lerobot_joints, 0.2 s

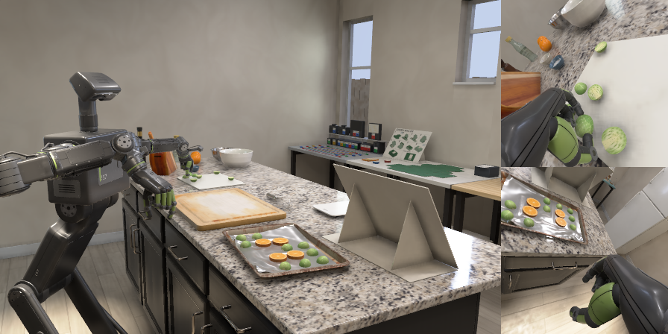R joints 100 75 -85 128 -109 78 -125, 427 -282 171, 0 -1 -100, 100 0 0, 30, tips 15 15 125, 15 78 125, 7 44 74, -9 41 66, -21 39 60. L joints 109 120 -104 62 53 -62 50, 56 866 36, 1 -1 -100, 15 -99 1, 19, tips 17 -22 107, 17 -69 108, 7 -44 67, -10 -41 59, -22 -40 54. Torso joints 452. Base. Camera 975 -1395 534, -24 95 -18, 97 24 0
{"right_j1.pos": 99.8, "right_j2.pos": 75.2, "right_j3.pos": -85.5, "right_j4.pos": 128.4, "right_j5.pos": -109.0, "right_j6.pos": 77.7, "right_j7.pos": -125.3, "right_grip.pos": 32, "right_thumb_x.pos": 15.5, "right_thumb_y.pos": 15.5, "right_thumb_z.pos": 124.9, "right_index_x.pos": 15.3, "right_index_y.pos": 77.6, "right_index_z.pos": 125.5, "right_middle_x.pos": 6.6, "right_middle_y.pos": 43.9, "right_middle_z.pos": 74.3, "right_ring_x.pos": -9.5, "right_ring_y.pos": 40.5, "right_ring_z.pos": 66.0, "right_little_x.pos": -21.0, "right_little_y.pos": 38.7, "right_little_z.pos": 59.9, "left_j1.pos": 109.0, "left_j2.pos": 119.7, "left_j3.pos": -103.7, "left_j4.pos": 62.2, "left_j5.pos": 53.5, "left_j6.pos": -62.1, "left_j7.pos": 50.0, "left_grip.pos": 20, "left_thumb_x.pos": 16.7, "left_thumb_y.pos": -22.4, "left_thumb_z.pos": 106.9, "left_index_x.pos": 17.3, "left_index_y.pos": -69.0, "left_index_z.pos": 107.7, "left_middle_x.pos": 6.5, "left_middle_y.pos": -44.0, "left_middle_z.pos": 67.1, "left_ring_x.pos": -10.3, "left_ring_y.pos": -41.3, "left_ring_z.pos": 59.4, "left_little_x.pos": -21.5, "left_little_y.pos": -40.3, "left_little_z.pos": 54.4, "t1.pos": 451.9, "forward.pos": 0.0, "left.pos": 0.0, "turn_left.pos": 0.0}

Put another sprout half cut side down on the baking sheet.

{"right_j1.pos": 99.8, "right_j2.pos": 75.2, "right_j3.pos": -85.5, "right_j4.pos": 128.3, "right_j5.pos": -109.0, "right_j6.pos": 77.6, "right_j7.pos": -125.3, "right_grip.pos": 31, "right_thumb_x.pos": 15.5, "right_thumb_y.pos": 15.5, "right_thumb_z.pos": 124.9, "right_index_x.pos": 15.4, "right_index_y.pos": 77.6, "right_index_z.pos": 125.4, "right_middle_x.pos": 6.5, "right_middle_y.pos": 44.1, "right_middle_z.pos": 73.7, "right_ring_x.pos": -9.5, "right_ring_y.pos": 40.6, "right_ring_z.pos": 66.0, "right_little_x.pos": -20.5, "right_little_y.pos": 38.7, "right_little_z.pos": 59.2, "left_j1.pos": 106.4, "left_j2.pos": 123.5, "left_j3.pos": -100.1, "left_j4.pos": 77.3, "left_j5.pos": 51.8, "left_j6.pos": -68.0, "left_j7.pos": 54.2, "left_grip.pos": 17, "left_thumb_x.pos": 16.5, "left_thumb_y.pos": -23.7, "left_thumb_z.pos": 106.1, "left_index_x.pos": 17.8, "left_index_y.pos": -65.4, "left_index_z.pos": 106.7, "left_middle_x.pos": 6.5, "left_middle_y.pos": -44.0, "left_middle_z.pos": 67.8, "left_ring_x.pos": -10.0, "left_ring_y.pos": -41.0, "left_ring_z.pos": 59.7, "left_little_x.pos": -21.1, "left_little_y.pos": -40.2, "left_little_z.pos": 54.5, "t1.pos": 451.7, "forward.pos": -0.1, "left.pos": 0.1, "turn_left.pos": 0.0}
